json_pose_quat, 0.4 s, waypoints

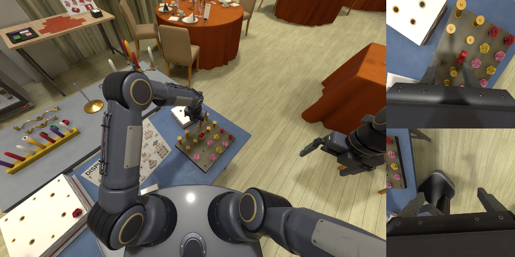R 199 -438 381, 0 0 -100, -57 -82 0, 110. L 538 -36 175, 19 -9 -98, -43 -90 0, 49. Base. Head -1 56. Camera 43 -3 830, 56 -1 -83, -3 -100 0
{"right": {"position": [0.199, -0.438, 0.381], "rotation": [0.000, 0.954, -0.299, 0.000], "gripper": 0.110}, "left": {"position": [0.538, -0.036, 0.175], "rotation": [0.022, 0.970, -0.217, 0.102], "gripper": 0.049}, "base": [0.000, 0.000, 0.000], "head": [-0.026, 0.977]}

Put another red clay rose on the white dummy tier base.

{"right": {"position": [0.199, -0.438, 0.380]}, "left": {"position": [0.529, -0.175, 0.112], "rotation": [0.040, 0.929, -0.352, 0.111]}}
